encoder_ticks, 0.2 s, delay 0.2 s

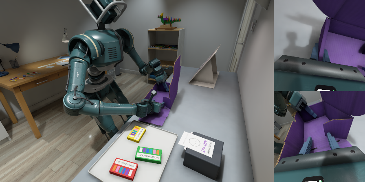R joints 40 52 -68 96 -41 37 -92, 439 -85 811, 14 94 -31, 99 -15 0, 51. L joints 25 20 -43 118 11 -101 47, 452 106 815, 50 1 -86, 0 -100 -1, 9. Torso joints 347. Base. Camera 640 -809 1278, -38 80 -46, 91 41 -3
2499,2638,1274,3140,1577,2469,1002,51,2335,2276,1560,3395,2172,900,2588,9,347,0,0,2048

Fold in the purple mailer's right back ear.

2541,2584,1225,3136,1537,2306,1089,28,2334,2275,1561,3395,2171,901,2591,0,347,0,0,2048
